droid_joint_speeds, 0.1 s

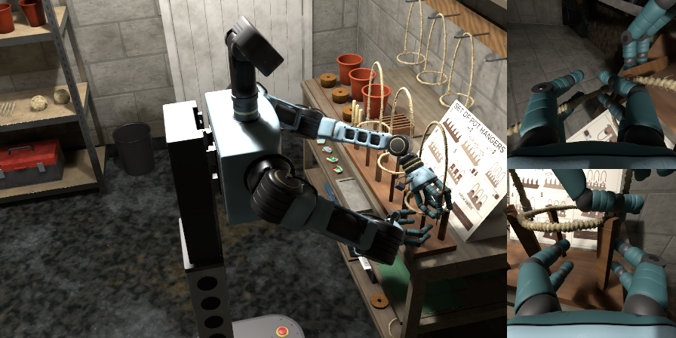R joints 61 15 -125 80 -38 -74 -137, 552 -21 827, 97 23 -9, 23 -97 0, 57, tips 19 -37 131, 19 36 131, -19 37 131, -19 -36 131. L joints 50 18 -58 73 79 -45 -39, 587 -62 911, 28 -76 -59, -21 55 -81, 20, tips 19 18 131, 19 -18 131, -19 -18 131, -19 18 131. Torso joints 721. Base. Camera -98 -1105 1931, 11 80 -59, 98 -19 -7

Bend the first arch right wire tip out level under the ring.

[0.04, -0.05, -0.03, -0.10, -0.08, 0.19, 0.08, 0.41, 0.000, -0.030, 0.000, 0.000, 0.020, 0.000, 0.000, 0.030, 0.000, 0.000, -0.020, 0.000, 0.02, -0.04, 0.02, -0.09, 0.04, -0.01, -0.07, 0.83, 0.000, 0.000, 0.000, 0.000, 0.000, 0.000, 0.000, 0.000, 0.000, 0.000, 0.000, 0.000, 0.000, 0.000, 0.000, 0.00]
